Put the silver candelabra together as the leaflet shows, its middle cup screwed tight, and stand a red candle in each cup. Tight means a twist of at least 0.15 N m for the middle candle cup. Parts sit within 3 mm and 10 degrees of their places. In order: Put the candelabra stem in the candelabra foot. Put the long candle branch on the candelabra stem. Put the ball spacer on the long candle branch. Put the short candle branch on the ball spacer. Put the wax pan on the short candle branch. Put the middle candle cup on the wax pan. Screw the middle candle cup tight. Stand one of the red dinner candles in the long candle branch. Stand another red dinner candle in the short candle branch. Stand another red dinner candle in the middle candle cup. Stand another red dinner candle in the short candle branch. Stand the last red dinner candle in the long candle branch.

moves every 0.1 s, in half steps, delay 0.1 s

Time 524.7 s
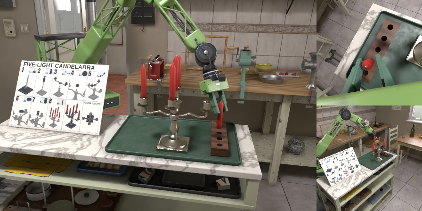C520 R562604509526587459415500447034e472476584

hold
hold
hold
hold
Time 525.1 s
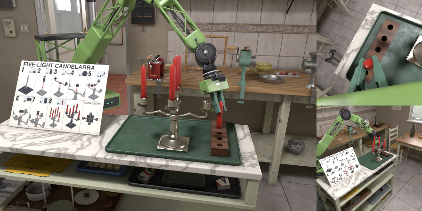C520 R562604509526587459415500447019e472476584

R500494500
R500464500
R500432500
R497416498
R495416492
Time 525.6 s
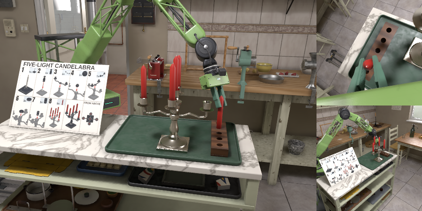C520 R562596509526587459415500447019e469472587

R489414484502504501500
R481412474501510503500
R473416464499512502500
R471422456498512499500
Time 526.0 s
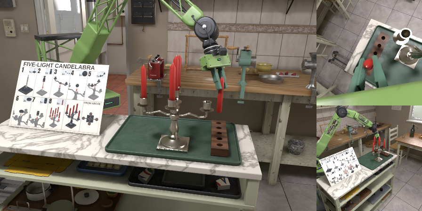C520 R560577505524588458413500450019e461466589

R465428447500512500500
R463436446500510500500
R470452455500508500500
R477466469
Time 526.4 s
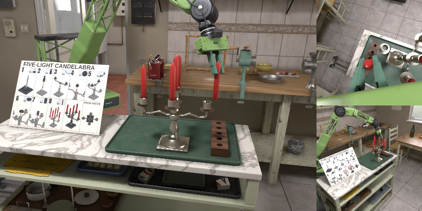C520 R551559493520588456409500459019e453463587

R489484484
R496494495
R501498498
hold
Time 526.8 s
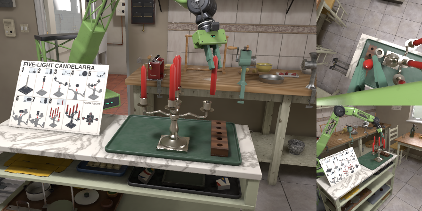C520 R549556490519588456408500460019e452462587

hold
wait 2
R485502479
R472506458
R473506454
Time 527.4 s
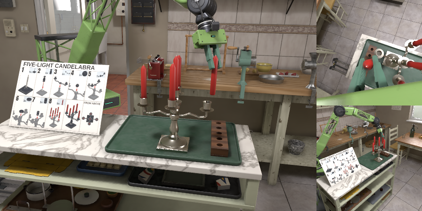C520 R548556488519588456408500460019e452463586

R481504467498500499500
R485508479
R491514487
R498516496
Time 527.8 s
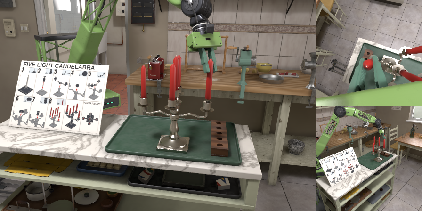C520 R543558480520587455408500460019e450464581

R500518500
R500518500
R500518500
R500516500
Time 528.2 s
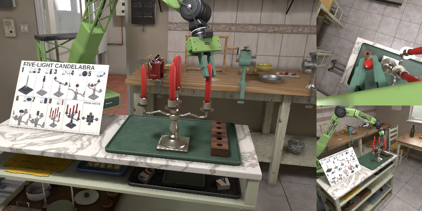C520 R543562479520587455408500460019e451465580

R500516500
R500514500
R500510500
R499506502
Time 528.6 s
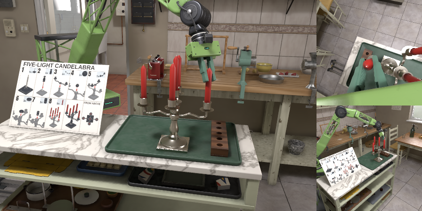C520 R543565479520587455408500460019e452465579

hold
R500502500
hold
R500502500502500501540
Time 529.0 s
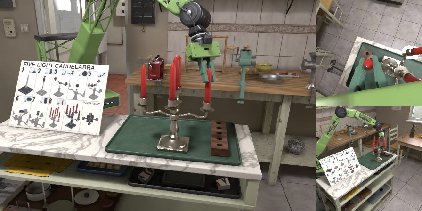C520 R543566479520587455408500460019e452465580

R500502500500500500540
R500502500500500500540
R499498502500500500535
hold
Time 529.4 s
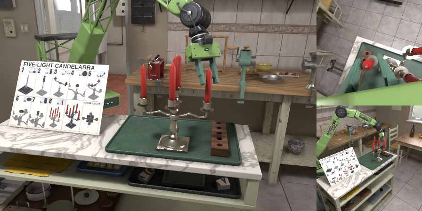C520 R543566479520587456408500460049e452466579

R500500500
R499498502
R495478511
R489454524
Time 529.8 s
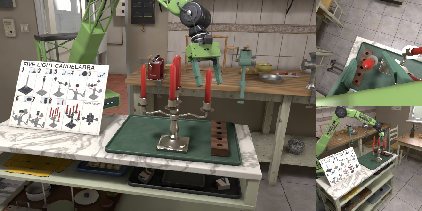C520 R542565480520587456408500460070e451464581

R485434538
R480424546
R475420553
R473422557
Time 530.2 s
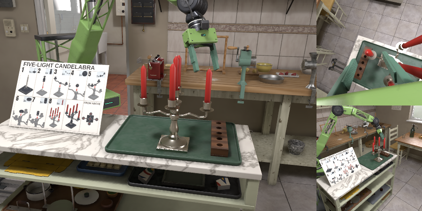C520 R539552487520587455408500460070e445458588

R474428559
R473432564
R476444556
R481458545
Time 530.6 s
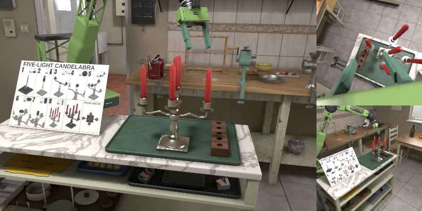C520 R533534502520587455408500460070e433448602

R489478524
R496494510
hold
hold
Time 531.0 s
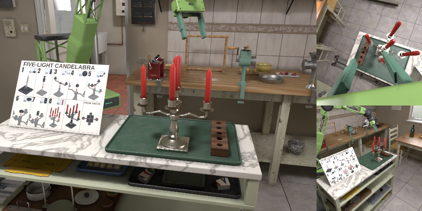C520 R531530507520587455408500460070e431447605

hold
hold
hold
hold
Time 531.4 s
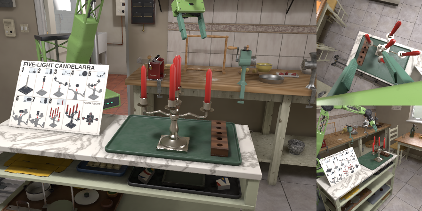C520 R531530507520587456408500460070e431447605

hold
hold
hold
hold
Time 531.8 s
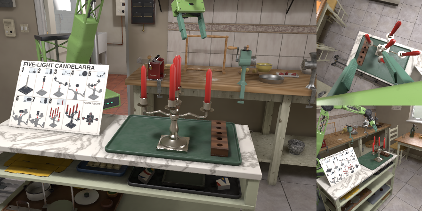C520 R531530507520587456408500460070e431447605

done
